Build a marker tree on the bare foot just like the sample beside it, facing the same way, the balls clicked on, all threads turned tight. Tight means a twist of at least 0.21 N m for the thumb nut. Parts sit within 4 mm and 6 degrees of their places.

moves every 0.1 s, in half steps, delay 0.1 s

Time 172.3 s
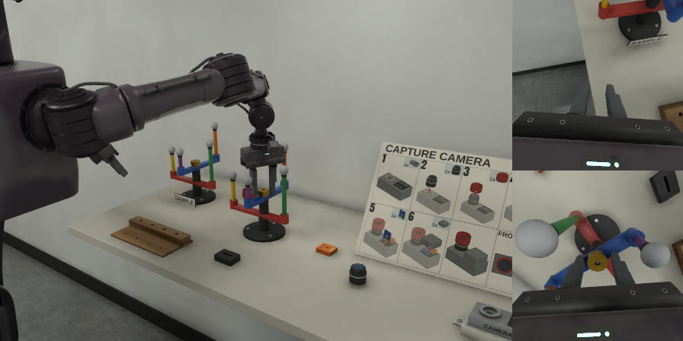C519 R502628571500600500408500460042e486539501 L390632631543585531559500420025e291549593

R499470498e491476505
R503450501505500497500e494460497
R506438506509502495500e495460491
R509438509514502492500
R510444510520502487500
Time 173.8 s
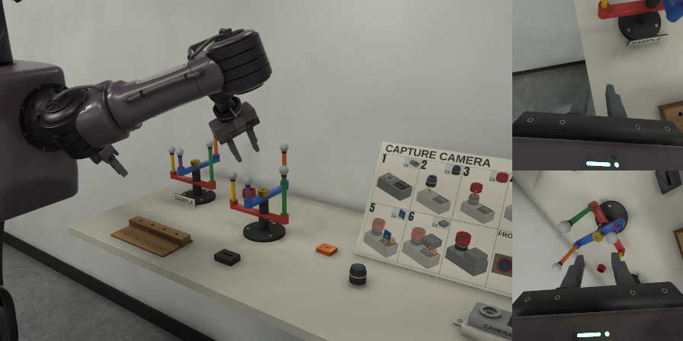C519 R493597558528588538414541468042e493526461 L390632631543585531559500420025e291549593

R498500496500500500500
hold
R498498496
hold
hold
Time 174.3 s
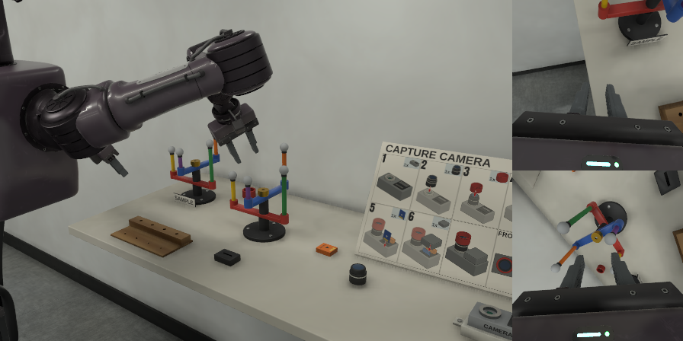C519 R492597558528588538414541468042e493526461 L390632631543585531559500420025e291549593

hold
hold
hold
hold
hold
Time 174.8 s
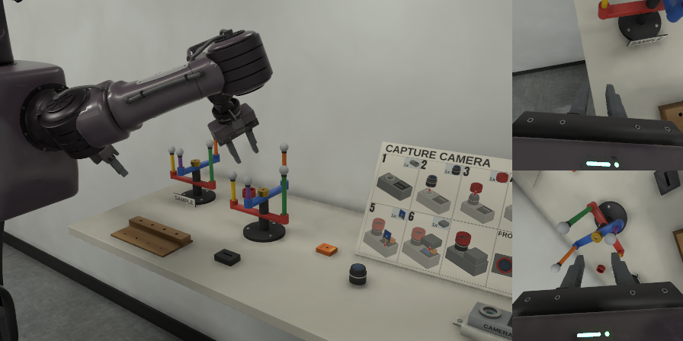C519 R492597558528588538414541468042e493526461 L390632631543585531559500420025e291549593

done
